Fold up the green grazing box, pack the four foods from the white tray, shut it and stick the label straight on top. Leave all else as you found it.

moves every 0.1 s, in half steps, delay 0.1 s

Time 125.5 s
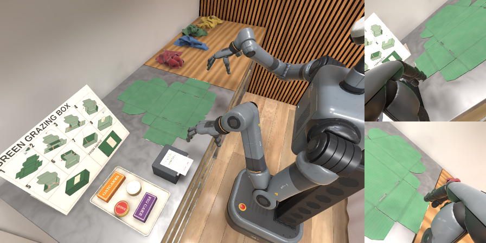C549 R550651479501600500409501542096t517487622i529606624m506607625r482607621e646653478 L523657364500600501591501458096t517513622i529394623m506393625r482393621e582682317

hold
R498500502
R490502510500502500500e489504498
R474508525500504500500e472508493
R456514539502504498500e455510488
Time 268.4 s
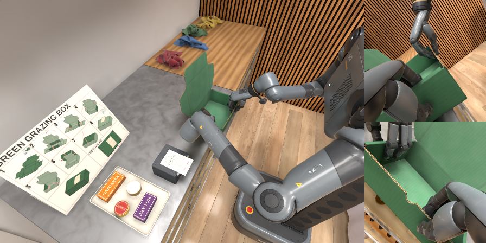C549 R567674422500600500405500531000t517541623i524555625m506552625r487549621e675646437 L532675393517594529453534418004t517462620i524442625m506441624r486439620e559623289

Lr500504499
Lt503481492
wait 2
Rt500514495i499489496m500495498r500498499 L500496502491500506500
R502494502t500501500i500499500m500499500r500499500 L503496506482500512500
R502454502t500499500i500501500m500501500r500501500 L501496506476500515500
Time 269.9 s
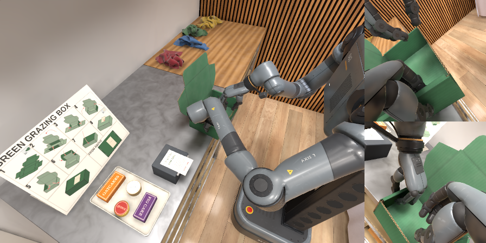C549 R554653404501600501402500520022t517528623i525568624m506566624r486563621e649647434 L530675394501600500451500413004t516465622i524446624m506443623r486442620e552617295

L462500523500492502500
L474500513500494500500
R500500498
hold
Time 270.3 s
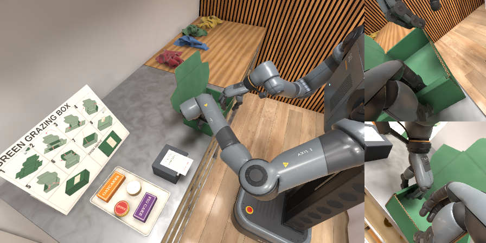C549 R554653405500600500402500519026t517526623i525568624m506568624r486568621e649647434 L523675399501600500455500411004t516465622i524446624m506443624r486441620e551617301

L502498500
hold
hold
Rt504502501i500504501m500501500 Lt505476490i499515493m500505497r500503499
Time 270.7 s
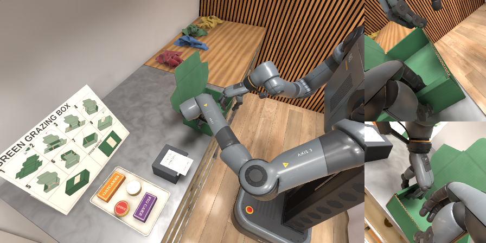C549 R554653404500600500402500519026t517525623i525568624m506568624r486568621e649647434 L523675399501600500456500410004t516465622i524446624m506443624r486441620e551617301

Rt528515498i502518501m500513504r500505501
Rt547534485i505549492m500539503r498526502
Rt547551469i506559480m500567489r495554493
Rt521558457i505549476m500563480r494564478
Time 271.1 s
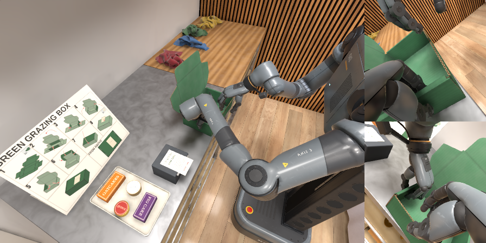C549 R554653404500600500402500519035t555546617i529601623m506594629r484584624e649647434 L523675399501600500456500410004t516465622i524446624m506443623r486441620e551617301

Rt497547464i503529479m500544475r495545478
hold
Rt495507496i500503497m500506494
Rt497496506i499493507m500476516r501491507
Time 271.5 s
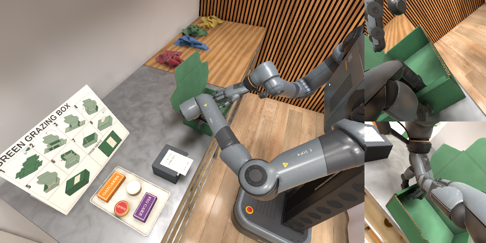C549 R554653404500600500402500519030t565598577i533640599m506649605r479639603e649647434 L523675399501600500456500410004t516465622i524446624m506443623r486441620e551617301

Rt491489513i498486513m500421517r505447519
Rt482485515i497474518m500395479r508406494
Rt476484512i498480513m500420443r507412455
Rt482490505i499487507r503452440
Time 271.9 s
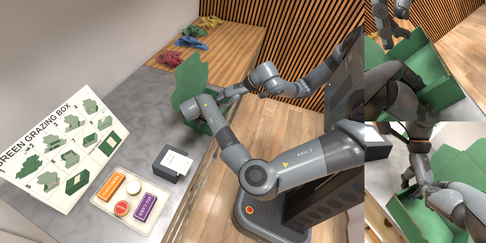C549 R554653404500600500402500519000t555590588i531626612m506573620r484586620e649647434 L523675399501600500456500410004t516465622i524446624m506443623r486441620e551617301

Rt489495500i499493504
Rt497496502m500501493
Rt498496502r500500496 Lt506476490r500503499
R490508479500504500500t499497502m500500499 Lt505482493i499512495m500503499
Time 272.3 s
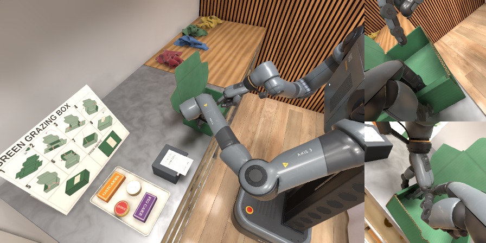C549 R554653404500600500402500519000t536579594i530611621m506540565r487538560e649647434 L523675399501600500456500410004t516465622i524446624m506443623r486441620e551617301

R473522440498512500500t499499500e460496483 Lt505485495i499510496m500502499r500502499
R468540427498516500500e457494488 Lt504488496i499508497
R478556445500512500500e482498491 Lt503490496i500507497m500501499r500501500
R492556469 Lt503491497m500501500
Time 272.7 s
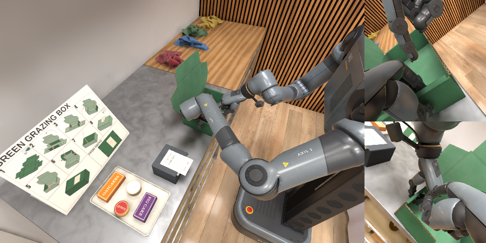C549 R549657395500600500404500526000t535577595i530610621m506540565r487537559e643647432 L523675399500600500456500410005t517466622i524446624m506443623r486442620e551617301

R500538490 Li500506498
R500524500 Lt503488497i499508498m500503500
R499522504i500501499 Lt503489497
R497524507
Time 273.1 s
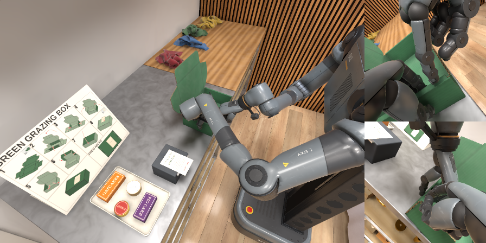C549 R548666391500600500404500529000t535577595i530610621m506540565r487537559e643647431 L523675399500600500456500410006t517466622i524445625m506443624r486442620e551617301

R499524508 Lt503488497m500503499
R504530509i500499500
R504534511i500499501e513506494
R503538514e512506490 L500498502
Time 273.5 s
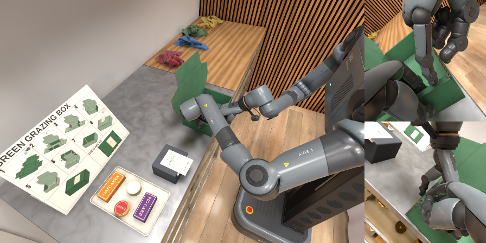C549 R548668391496600500404496528000t535577595i530612619m506540565r487537559e647648431 L523676399500600500456500410006t517466623i524445625m506443624r486441620e551617301

R503540514i500498501 L498502500
R501540514i500495502 L498504500
R501538514 L498508502
R500538512i499492504
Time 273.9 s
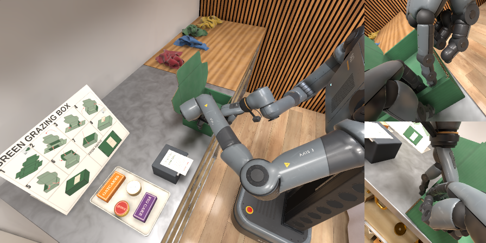C549 R549669392493600500404493527000t535577595i530616618m506540565r487537559e649648431 L523676399500600500456500410005t517466623i524445625m506443624r486441620e551617301

R498536513i499491504 L498508500
Ri499489505 L498510500
Ri499491504
Ri499490504
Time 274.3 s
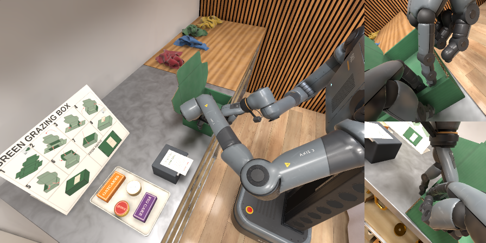C549 R549670392492600499404492527000t535577595i530616618m506540565r487537559e650648432 L523676399500600501456500410005t517466623i524445625m506443624r486441620e551617301

Ri499489504
Ri499488505
Lt502494499i500504499m500502500
Ri499487505 Lt499500500i500501500m500501500r500501500
Ri499486505 Lt500501500i500499500m500499500r500499500
Ri498485506 Lt500501500i500498500m500498500r500498500
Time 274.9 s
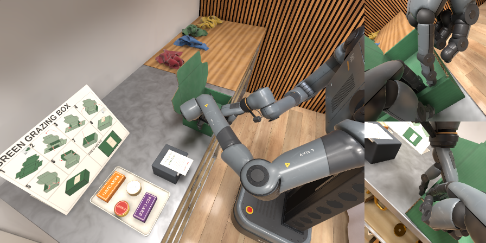C549 R549670392492600499404492527000t535577595i530616618m506540565r487537559e650648432 L523676399500600501456500410006t516467623i524445625m506443625r486442620e551617301

Ri498484506 Lt501502500i500497500m500497500r500497500
Ri498483506 Lt501502500i500497500m500497500r500496500
Ri498483506 Lt501508500i501488500m500491500r499491500
Ri498482506 Lt500508500i501488499m500491500
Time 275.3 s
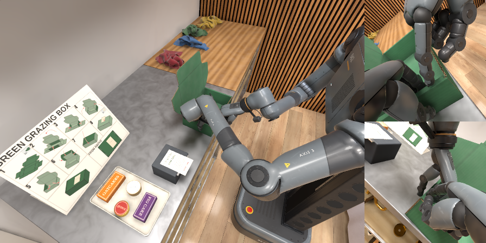C549 R548670392491600499404492527000t535577595i530615619m506540565r487537559e649648432 L524677398500600500456500410013t517469623i525441625m506440625r486438620e551617301

Ri498481506 Lt500505500i501491499
Ri498481506 Lr500498501
Ri498480506
Ri498479506
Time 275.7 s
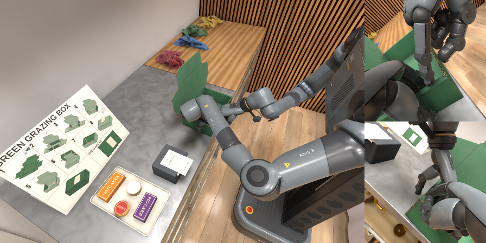C549 R548669392491600499404492527000t535577595i530613619m506540565r487537559e649648432 L524677398500600500456500410028t517476623i526431624m506431625r485431621e551617301

hold
Ri498478506
Ri498478506
Ri498477506
Ri498476506
hold
Ri498475506
hold
Ri497475506
Ri497474505
hold
L494506503
R506540511500504480500i497474506 L493506505
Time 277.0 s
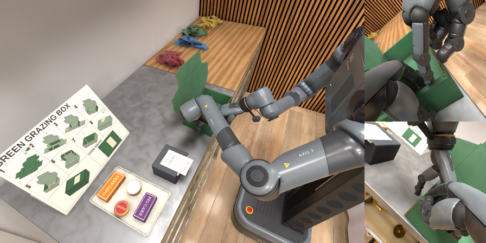C549 R548669392491600499404492527000t535577595i530612620m506540565r487537559e649648432 L524677398500600500456500410028t517476623i526431624m506431625r485431621e551617301

L495504505
R508540511i497473506 L496502503
hold
hold
R510528510500502480500i497472506
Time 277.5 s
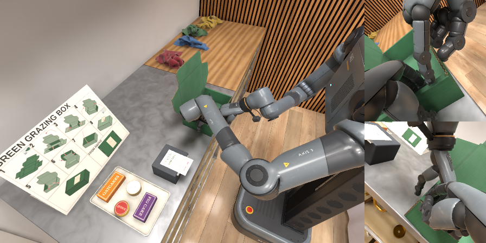C549 R548669392491600499404491527000t535577595i530612620m506540565r487537559e649648432 L523677399500600500456500410028t517476623i526431624m506431625r485431621e551617302

R514516508500498480500
R513502502i497472506
R509488496
R510456512500502490500i500496501
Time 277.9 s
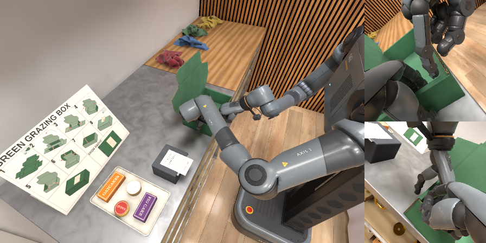C549 R549669393496600500403496526000t535577595i528595625m506540565r487537559e649648432 L523677399500600500456500410028t517476623i526431624m506431625r485431621e551617302

R521436537501504494500i501511498
R527448568500510498500i502516497
R529470590500512498500i501514497
R529482600500514498500i501512497e539494535
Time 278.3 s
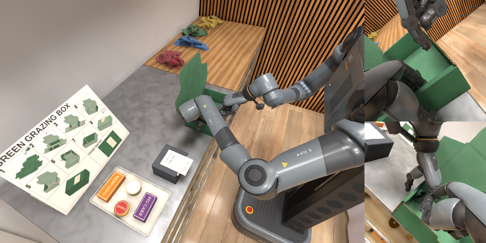C549 R553659400499600500404499529000t535577595i528597624m506540565r487537559e649648433 L523677399500600500456500410028t517476623i526431624m506431625r485431621e551617302

R528484595500514498500i501508497e537492534
R517490560
R506496523502502500500
R500500502i500501500
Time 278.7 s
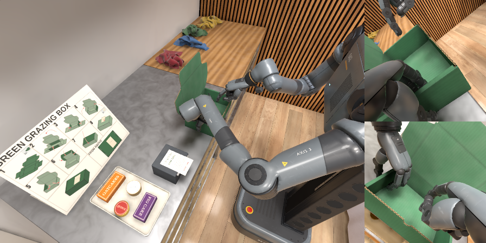C549 R558655419500600499407500537000t535577595i529609621m506540565r487537559e657647439 L523677399500600500456500410028t517476623i526431624m506431625r485431621e551617302

hold
hold
hold
Rt500499501
Rt499487514i500499501m500499510r500499504
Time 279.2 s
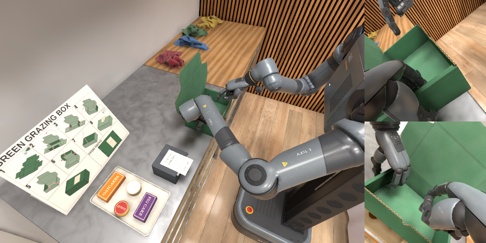C549 R558655419500600500407500537000t535577595i530610621m506540565r487537559e657647440 L523677399500600500456500410028t517476623i526431624m506431625r485431621e551617302

Rt494462527i500498502m500509537r501498522
Rt486427528i500496503m500537555r499524555
Rt486428515m500559547r496559557
Rt487448502m500552524r495566538
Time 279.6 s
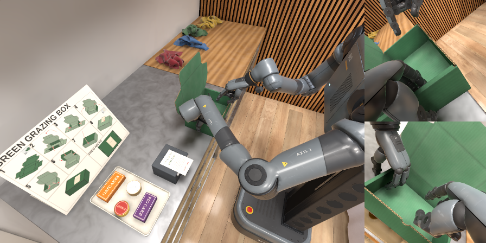C549 R558655419500600500407500537038t527528626i529608623m506558613r487543600e657647440 L523677399500600500456500410028t517476623i526431624m506431625r485431621e551617302

Rt493472495m500530505r496549509
Rm500517500
Rt498494498m500510499r499509498
hold
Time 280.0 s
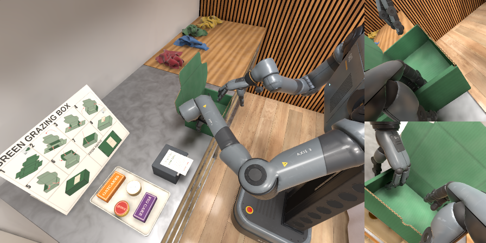C549 R558655419500600500407500537096t518489623i529605624m506601625r482603622e657647440 L523677399500600500456500410028t517476623i526431624m506431625r485431621e551617302

hold
R498524525500508500500t500502501i500498501m500498500r500499500 L500458500t500502500i500498500m500497500r500498500e488480490
R498546545500514500500t500505502i500495501m500495500r500495500 L497416496t500508500i501493500m500492500r499492500
R499550537500512500500m500495500 L486408480506496499500t500513500i501487500m500487500r499489500
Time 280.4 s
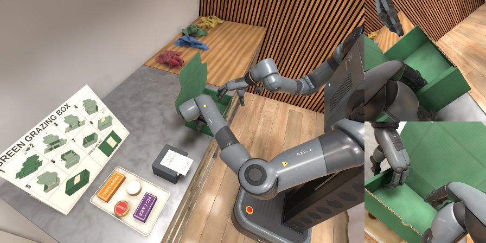C549 R558657421500600500408500539096t517487622i529604624m506607624r482607621e657647440 L523674399501600500456500410029t517476623i526430624m506431625r485430621e550616301

R501544516t500505501i500495500m500495500r500496500 L474430458513494494500t500515500i501486500m500485500r499486500
R501542504t500506500i500496499m500495500r500496500 L457454433521490490500i501490500m500490500
R498540498t500506500i500496500m500495500r500496500 L444474419524486489500
R498540498t500505500i500495500m500495500r500496500 L434486427524482489500
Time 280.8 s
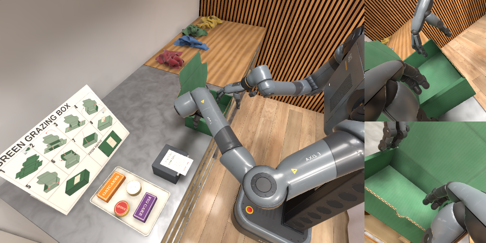C549 R558667426500600500410500544087t517494624i528597625m506600624r483601621e662647440 L518658391503600509460510409059t517491623i527416625m506415625r484416621e550611291

R500536500t500505500i499494500m500495500r500496500 L427488448523478490500
R500524502t500506500m500495500r500496500 L425492477517472493500
Rt500506500i500495500m500495500r500496500 L425496500514468497500
Rt500506500i499495500m500495500r500496500 L425498510512466498500
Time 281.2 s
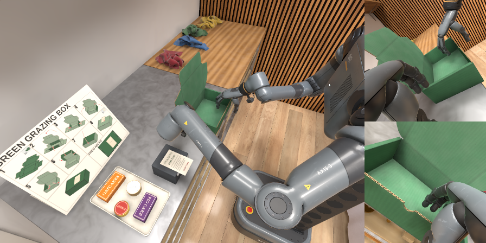C549 R558674426500600500410500544074t517501624i528590625m506594624r483595621e664647439 L503655380507596526476527407062t517493623i527414625m506414625r484414621e554612284

Rt500505500i499495500m500495500r500496500 L428496509510468498500e491500518
Rt500505500i500495500m500495500r500496500 L455498508506480501500
Rt500505500i500495500m500495500r500496500
Rt499505500i500495500m500495500r500496500
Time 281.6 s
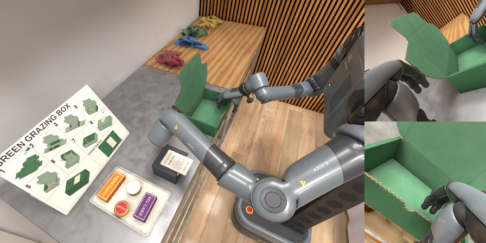C549 R558675426500600500410500544060t517508623i527584625m506587624r484590621e664647439 L488655382502594534496535406062t517493623i527414625m506414625r484414621e552612288

Rt499505500i500495500m500495500r500496500
Ri500495500m500495500r500495500
Rt500504500i500495500m500495500r500495500
Rt500504500i500495500m500495500r500495500 L500498498
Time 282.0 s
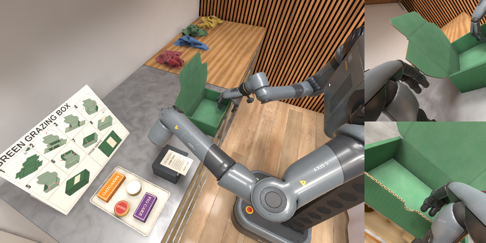C549 R558675426500600500410500544050t516513623i526579625m506582625r484586621e664647439 L489655383501594534496534406062t517493623i527414625m506414625r484414621e552612288

Ri500495500m500495500r500495500 L504496497
Rt500504500i500495500m500495500r500495500
Ri500495500m500495500r500495500
Rt500504500i500495500m500495500r500495500
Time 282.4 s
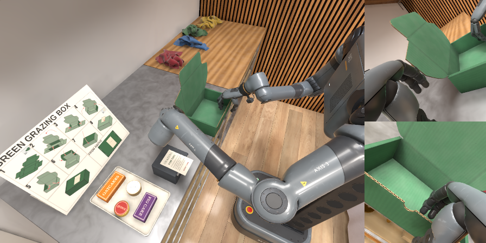C549 R558675426500600500410500544040t517517624i526572625m506575625r485579621e664647439 L489654382501594534496534406062t517493623i527414625m506414625r484414621e553612287

Rt500504500i500495500m500495500r500495500
Rt500504500i500495500m500495500r500495500
Rt500504500i500495500m500495500r500494500
Rt500504500i500495500m500495500r501494500
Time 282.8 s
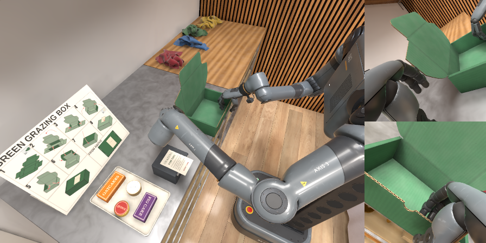C549 R558675426500600500410500544030t517521624i525566625m506569625r485573621e664647439 L489654382501594534496534406062t517493623i527414625m506414625r484414621e553612287

Rt500504500i500495500m500495500r501494500
Rt500504500i500495500m500495500r501494500
Rt500505500i500495500m500495500r501494500
Rt500505500i499495500m500495500r501494500
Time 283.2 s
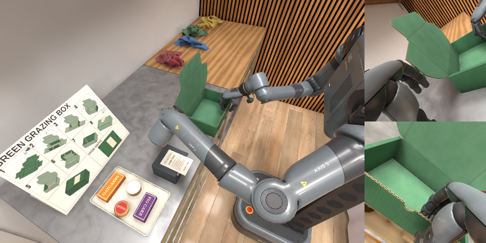C549 R558675426500600500410500544019t517526624i525560625m506563625r486566621e664647439 L489654382501594534496534406062t517493623i527414625m506414625r484414621e553612287

Rt500505500i499494500m500495500r501494500
Rt500505500i499494500m500495500r501494500
Rt500505500m500495500r501494500
Rt500505500m500495500r501494499
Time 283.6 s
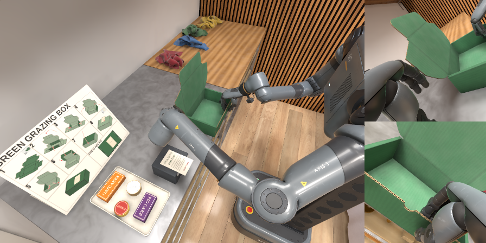C549 R558675426500600500410500544007t517532624i524554625m506557625r486558621e664647439 L489654382501594534496534406062t517493623i527414625m506414625r484414621e553612287

Rt500505500m500496500r500495499
Rt500501500i500498500m500499500r500496500
Rt501511496i499492497m500498498r501494500
Rt503523490i499485493m500494496
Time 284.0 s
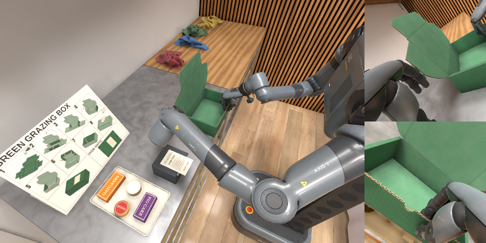C549 R558675426500600500410500544001t517535624i524552625m506553625r487552621e664647439 L489654382501594534496534406062t517493623i527414625m506414625r484414621e553612287

Rt504531485i498481490m500492495r500495497
Rr501493497
Ri498481491m500493497
Rr500495498
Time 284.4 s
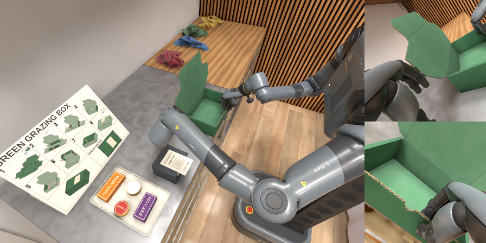C549 R558675426500600500410500544000t516537623i524551624m506551623r487550621e664647439 L489654382501594534496534406062t517493623i527414625m506414625r484414621e553612287

Rr500494497
Rm500494497
R495500505 L499500496500496498500
R478500514500498500500 L499498492500488498500
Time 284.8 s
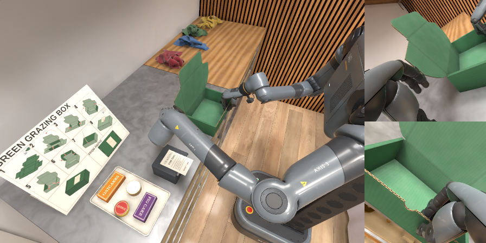C549 R558675426500600500410500544000t516537623i524550625m506551624r487550621e664647439 L489654382501594534497534406062t517493623i527414625m506414625r484414621e553612287

R472498515 L501496492500488500500
R481498510 L501498496500494500500
R494500503 L500500498
hold
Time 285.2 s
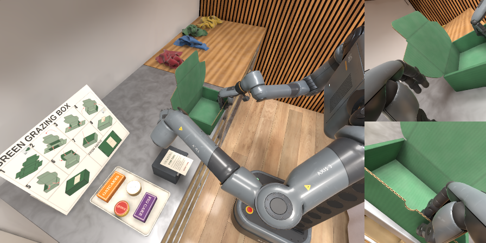C549 R553675428500600500410500543000t517537623i524551625m506551624r487549621e661647440 L489654381500594534503534406062t517493623i527414625m506414625r484414621e554612284

hold
hold
L463500529500504500500
L435500557500510500500
L455500575500522500500
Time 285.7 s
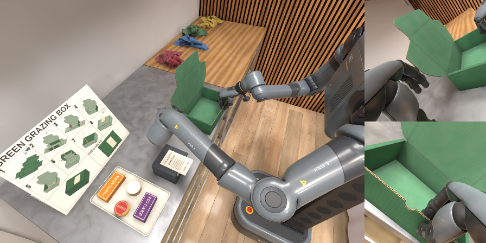C549 R554674428500600500410500543000t517537623i524551625m506551624r487549621e661647440 L482654386501594534500534406062t517493623i527414625m506414625r484414621e549612295

L495500572498530500500
R502504500 L532496541500522502500
R504508499 L552496505
R504514497 L560498481500494500500e525516424
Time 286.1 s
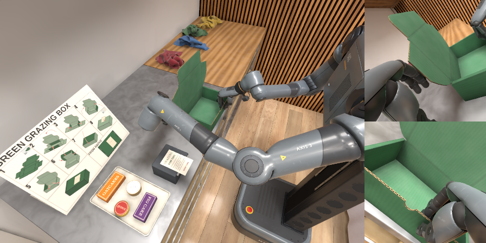C549 R553675429500600500410500543000t517537623i524551625m506551624r487549621e661647440 L484654396506594534486534407062t517493623i527414625m506414625r484414621e546610307

R502518498 L561500479500484500500
L563502486500480500500
Rt505530486m500496498 L563504499500480500500
L561504513500478500500i500499500
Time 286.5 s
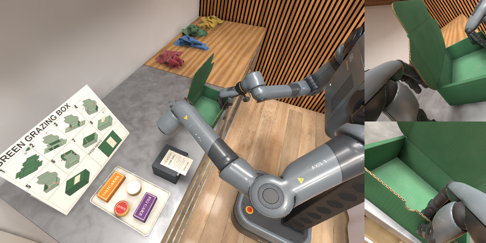C549 R554675428499600500410499543000t516537623i524550625m506550623r487549621e661647440 L499653392500594534499534406061t517493623i527416625m506414625r484414621e554613286

L556504526500476498500
L545502534500472498500i500496500
L534502539500466500500i500495500
L525502536500464500500i501494500
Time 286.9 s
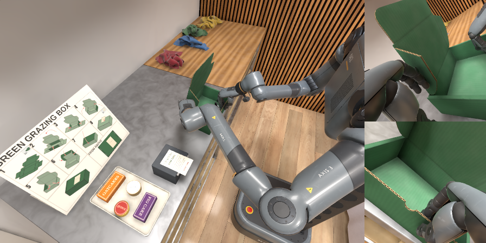C549 R553675428499600500410499543000t516537623i524550625m506550623r487549621e661647440 L508654396495594533516533407061t517493623i527417625m506414625r484414621e557614281

L521500537500462502500
L517500536500462502500i500495500
L513500536500462502500
Rt506530486r500494497 L507502537498460500500
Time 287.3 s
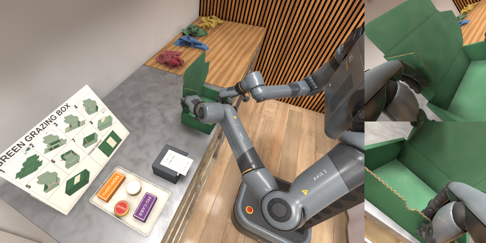C549 R553675429499600500410499543000t516537623i524550625m506550623r487549621e661647440 L512654403486594531541534415063t517493623i527414625m506414625r484414621e564626285

L503502538498460500500
L503502538498462502500
L501504538498462502500
L495504540498460500500
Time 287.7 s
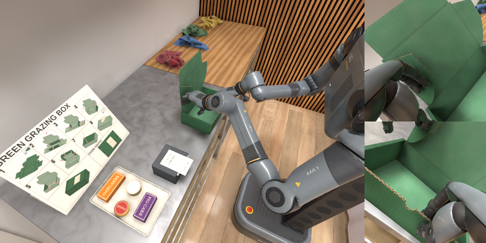C549 R553675429499600500410499543000t517537623i524550625m506550623r487549621e661647440 L514653410477594526564534431063t517493623i527413625m506414625r484414621e572638299

L489504541498462500500
L475504541498470500500i500499499
L466502539498480500500
L475502527498490500500
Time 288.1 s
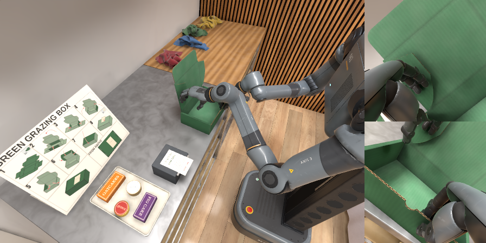C549 R553675429499600500410499543000t517537623i524550625m506550623r487549621e661647440 L510654418472594519579534448062t517493623i527413625m506415625r484414621e576642314

L489502508498500500500m500498500
L503502481500514500500
Ri498480490m500497499 L512502463500528500500m500497499
L516504454500536500500i500499501m500498500
